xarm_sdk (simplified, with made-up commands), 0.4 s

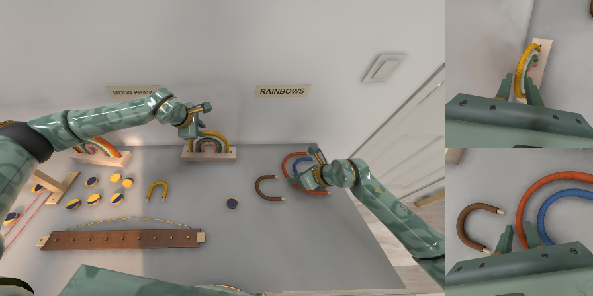R 507 -224 32, 38 32 -87, 65 -76 0, 26. L 579 155 176, 53 -25 -81, -85 -14 -51, 28. Base. Camera 160 12 553, 67 10 -74, 15 -99 0
right.set_servo_cartesian([507.5, -224.4, 32.3, 179.8, -30.1, 40.3])
right.set_gripper_position(202)
left.set_servo_cartesian([578.7, 154.6, 175.6, -147.6, -16.9, -90.9])
left.set_gripper_position(215)
base.move(0.0, 0.0, 0.0)

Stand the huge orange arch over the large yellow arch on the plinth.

right.set_servo_cartesian([507.6, -224.4, 17.6, 179.5, -30.1, 40.4])
left.set_servo_cartesian([574.4, 156.6, 182.7, -147.6, -16.8, -90.9])
base.move(-0.1, 0.0, 0.0)
